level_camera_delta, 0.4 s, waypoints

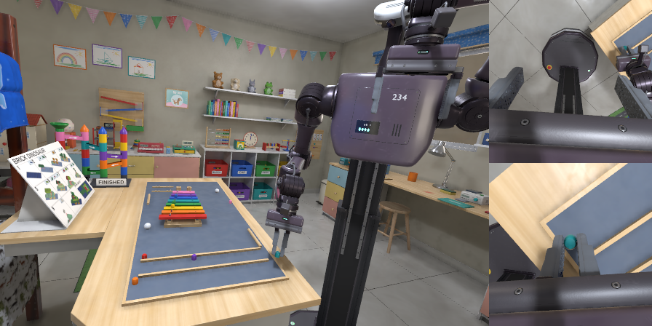R 145 409 672, -11 97 -23, -98 -7 20, 15. L 335 -38 504, 0 100 0, -90 0 43, 110. Base. Camera 484, 2 20 98, 100 -10 0

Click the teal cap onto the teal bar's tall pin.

R392484600521548517485 L499500501
